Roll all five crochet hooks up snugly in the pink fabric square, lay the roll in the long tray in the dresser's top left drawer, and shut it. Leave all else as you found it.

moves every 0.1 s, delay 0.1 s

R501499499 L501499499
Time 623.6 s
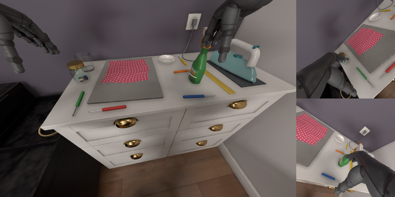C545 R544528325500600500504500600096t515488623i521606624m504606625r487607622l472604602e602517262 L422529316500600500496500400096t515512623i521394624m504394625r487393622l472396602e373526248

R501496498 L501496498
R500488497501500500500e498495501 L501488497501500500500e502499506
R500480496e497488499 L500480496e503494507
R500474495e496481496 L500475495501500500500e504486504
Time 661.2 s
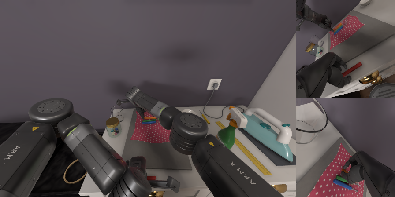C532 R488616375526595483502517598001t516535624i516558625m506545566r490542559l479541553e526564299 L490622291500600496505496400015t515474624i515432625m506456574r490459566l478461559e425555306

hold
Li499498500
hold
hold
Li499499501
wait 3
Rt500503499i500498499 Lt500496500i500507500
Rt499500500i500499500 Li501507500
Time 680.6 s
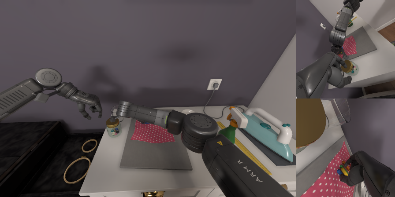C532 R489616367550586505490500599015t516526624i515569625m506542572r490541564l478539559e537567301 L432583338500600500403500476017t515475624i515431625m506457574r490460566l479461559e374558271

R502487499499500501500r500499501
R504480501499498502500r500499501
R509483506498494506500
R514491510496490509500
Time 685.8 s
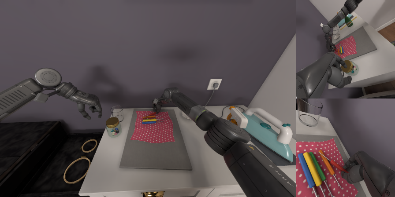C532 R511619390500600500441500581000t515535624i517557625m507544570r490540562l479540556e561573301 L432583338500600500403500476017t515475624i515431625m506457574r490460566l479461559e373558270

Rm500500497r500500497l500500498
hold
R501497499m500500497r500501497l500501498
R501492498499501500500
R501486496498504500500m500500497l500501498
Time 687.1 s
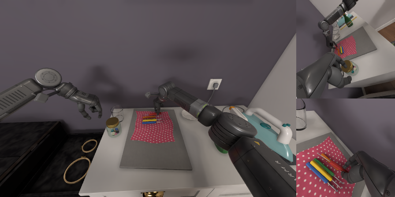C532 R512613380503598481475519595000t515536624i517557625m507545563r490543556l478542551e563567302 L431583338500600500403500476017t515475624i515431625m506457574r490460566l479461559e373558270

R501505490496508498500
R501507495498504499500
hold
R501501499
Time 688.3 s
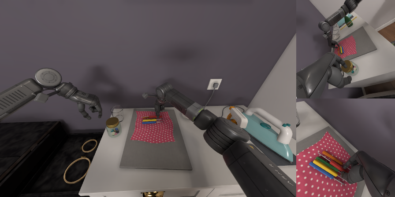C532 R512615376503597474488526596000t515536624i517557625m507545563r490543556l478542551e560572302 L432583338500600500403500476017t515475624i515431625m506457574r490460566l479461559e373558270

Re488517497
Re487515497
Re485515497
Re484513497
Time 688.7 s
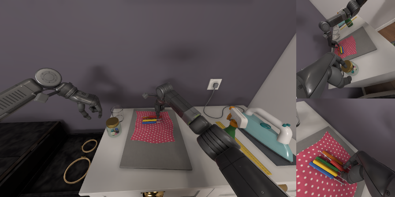C532 R513615376503597474488526596001t516535624i516557625m507545563r490543556l478542551e556580301 L432583338500600500403500476017t515475624i515431625m506457574r490460566l479461559e373558271

Re484512497
R501498499e485509497
Rt501511496e489506498
hold
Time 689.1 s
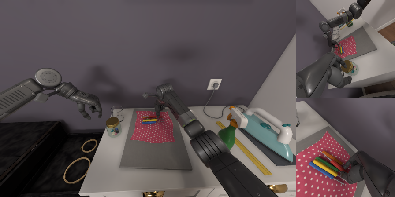C532 R513615376503597474488526596001t516535624i516557625m507545563r490543556l478542551e550585299 L432583338500600500403500476017t515475624i515431625m506457574r490460566l479461559e373558270

hold
hold
Rt500507498i501493498 L511503508500498500500t500503500i500497500
Rt500502500i500498500 L521507519500495500500
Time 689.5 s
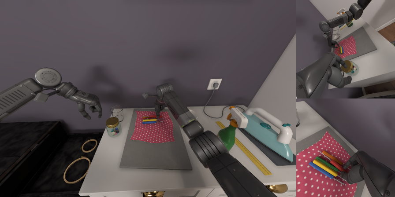C532 R513615376503597474488526596001t516535623i516557625m507545563r490543556l478542551e549586299 L432583339500600500403500476017t515475624i515430625m506457574r490460566l479461559e373558271

Rt500499500i500501500 L530511527500494500500
Rt501499500 L534512531500494500500e523499527
Rt501498499i500502499 L535513533500495500500
R501497498t500498500 L535512533501495500500
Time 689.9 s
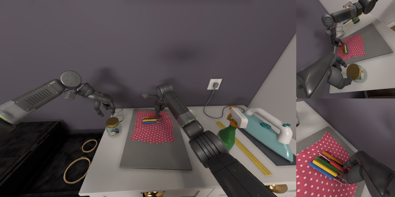C532 R513615376503597474488526596003t516533624i516559625m507545563r490543556l478542551e549586299 L445589351501600499405500468021t515478624i516428625m506457575r490460566l479461559e381559280

R501487498t499493500i499508500m500500502r500499502l500499501e502492503 L535514532501495500500
R501476499501499500500t499489501i499512501m500497504r500496503l500500503e505484505 L536514533501495501500
R503474501502494501500m500499507r500499505l500499503e507484504 L535514533501495501500
R506478502503488503500m500500504r500499504l501498506 L536514533501495500500
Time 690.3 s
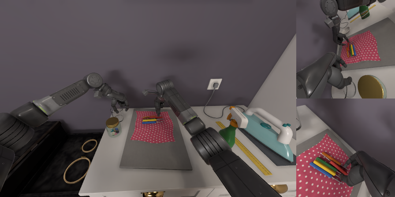C532 R513609376504597475487525596016t515525624i515569625m507543566r490541558l478541553e550583300 L459595366500600500408500461021t515478624i516428625m506457575r490460566l479461559e395559292

R508484503504484503500i500502500m500500506r500500506 L535516532501495500500
R510489505505482503500m499500505l500500503 L534516532501495500500
R511493506505481503500m500500502r500499503l500500502 L533518532501494500500
R513496506505481504500m500501502r500500502 L531518529501494500500
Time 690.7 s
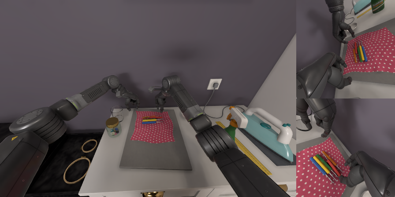C532 R516603379505598482463518591021t515522624i515572626m506543573r490540564l478540558e554580300 L474603380500600499411500454021t515478624i516428625m506457575r490460566l479461559e413561302

R513498506505481504500 L524517522501495500500
R513499507505482503500 L516514514501496500500
R512501507506482503500 L507508506
R511504506506482503500l501500500
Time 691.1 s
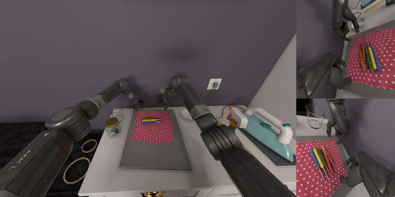C532 R520603382504599489441511580022t515521624i515572626m507544574r490540566l478539559e558579300 L482609388500600500414500449021t515478624i516428625m506457575r490460566l479461559e432564306

R510508504505482503500
R509509504505482503500
R507512503504486502500
R505512501503491501500
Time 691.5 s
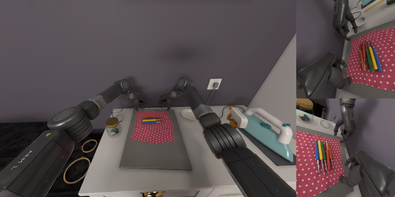C532 R525607386501600499420501559022t515521624i515572626m507544574r490540566l479539559e560577301 L483610389500600500414500448021t515478624i516428625m506457575r490460566l479461559e433564307

R502507499501495501500
hold
hold
hold
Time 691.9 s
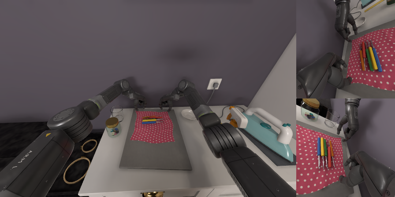C532 R526610386500600500416500554022t515521624i515572626m507544574r490540566l479539559e559577301 L483610389500600500414500448021t515478624i516428625m506457575r490460566l479461559e433564306

hold
hold
hold
L501498497
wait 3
R499508500 L500508500
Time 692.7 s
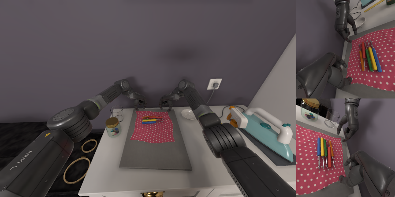C532 R526610386500600500416500554022t515521624i515572626m507544574r490540566l479539559e559577301 L483610389500600500414500448021t515478624i516428625m506457575r490460566l479461559e433564306

R497517501 L501517501
R497518501500501499500 L502519500
R498513500 L501514499500500501500
R499510498 L500510499
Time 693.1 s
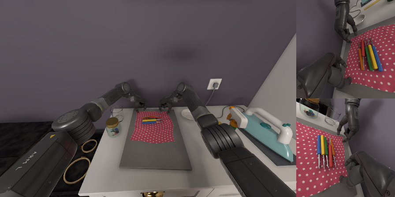C532 R525616387500600500416500555022t515521624i515572626m507544574r490540566l479539559e558578301 L484616390500600500414500448021t515478624i516428625m506457575r490460566l479461559e435567306

R500508498 L500508498
R500504498
hold
L499501498
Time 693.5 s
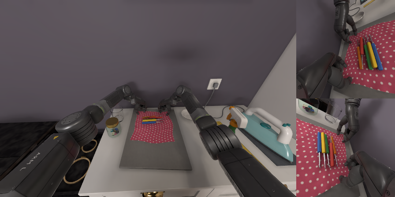C532 R525619387500600500416500555022t515521624i515572625m507544574r490540566l479539559e557579301 L484619390500600500414500448021t515478624i515428625m506457575r490460566l479461559e437569307

hold
Rt500503500i500497500 Lt500498500i500503500
R499500499t500505500i500495500 L501501499t500495500i500505500
R498501500i500494500
Rt500505500i500494500 L501501499t500496500i500505500
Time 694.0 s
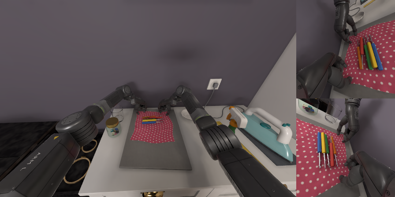C532 R524619388500600500417500555019t515523624i515571626m507544574r490540566l479539559e557579301 L484619390500600500414500448019t515476624i515429625m506457575r490460566l479461559e437569307

R499501499t500505500i500494500 L501501499t500497500i500505500
R498501500i501493500 L502501499t500497501i500506500
R498501500t500505500i501492500 L502501499t500497501i500506500
R499501499t500504500i501492500 L501501499t500496500i501506500
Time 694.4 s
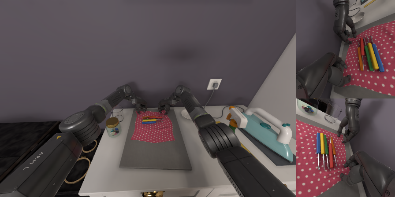C532 R523619388500600500416500555011t515529625i515566626m507544574r490540566l479539559e555577301 L485619391500600500414500448012t515472624i515433626m506457575r490460566l479461559e440568307

R499501499t500504500i501492499 L501501499t500494500i501507500
R499501499t500505500i501490499 L501502499t500494499i501507499
R499501499t500505500i501491499 L502502499t500495499i501508499
R499501499t500505500i501492499 L501502499t500495500i501508500
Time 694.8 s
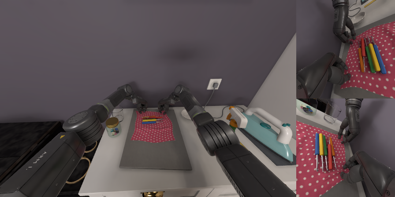C532 R523619389500600500416500555003t515534625i516559626m507544574r490540566l479539559e553574302 L486619392500600501414500448003t515466625i516439626m506457575r490460566l479461559e443568307

R498501499t499505500i501491498 L501501498i500502499
R498501499t499506500i501493498 L501502497t500497500e517498500
R498501499t500504499i501496499 L501502497t500495500
Rt500510497i501491497m500500499r500500499l500500499 Li500499500
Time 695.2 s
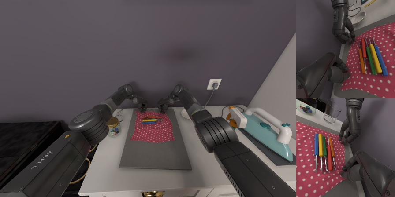C532 R522619390500600500417500555000t515536626i517552626m506544574r490540566l479539559e551570302 L487619392500600500414500448000t516461625i516443625m506457575r490460566l479461559e449567307

R499501498t501514495i502487495m500500497r500500497l500500497 Lt500494500
R499498498t501516495i502486495 L500498498t500494499i500499500
R499495497m500500497r500500497l501500497 L500495498t500494499
R501490496m500500497r500500497 L500490498t500496498i500504499m500500499r500500499
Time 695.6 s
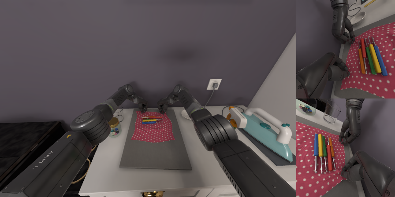C532 R521619390501600500417501555000t515536625i517551625m507544572r490540563l479539557e550569303 L487619392499600500414499448000t515457625i516442625m506457575r490460566l479461559e449567307

R502486495m500500497l501501498 L498485496t501493497i501508498m500500497r500500497l500500498
R503484494m500500497r500500497l500500498 L497484494t501491496i502511497
R503487493m500500497l500500498e510502500 L496487493m500500497r500500497l501500497
R502492495m500500497r500501497l500500498 L498492494m500500497r500500497
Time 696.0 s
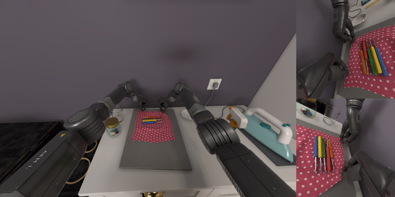C532 R522615389501600500417500555000t515536625i517551625m507544568r490540561l479540555e554573301 L486615392499600500414499448000t515454624i516444625m506457573r490460565l479461558e443566307

Rm500500497l500501498 Li501509496m500500497r500500497l501500498
Rm500500497 Lm500500497r500500497l500500498
Rm500501498r500501499l500501499 L499499498t500498499i500502499m500500497r500500497l500500498
Rl500501499 Lt500499499i500501500m500500497r500499498l500499498
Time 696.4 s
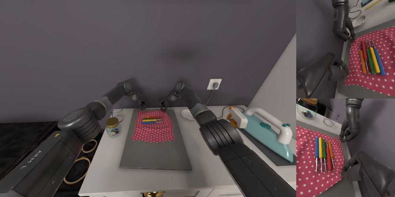C532 R523613388501600500417500555000t515536625i517551625m507544564r490541557l479541552e556573301 L486613391499600500414499448000t515455624i516444625m506456569r490460561l479460555e440565307

Rr499501499 Lm500499498l500499499
Rr499501499 Lm500499500r500498500l500499500
R500499497 Lm500500501r500499501l500500501
Rr500501499
